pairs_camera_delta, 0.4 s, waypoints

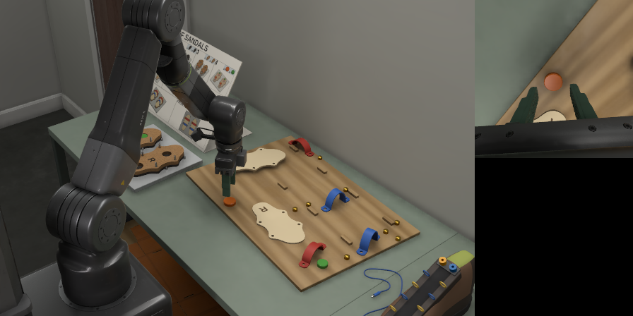R -22 75 1698, 0 83 56, 23 -54 81, 46. Base. Camera 1071, -1 -83 -55

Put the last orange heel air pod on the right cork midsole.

position x=+2 y=+8 z=+2 rotation rx=-0.3 ry=+0.1 rz=-0.2 | base forward=+0 left=+0 turn_left=+0.0
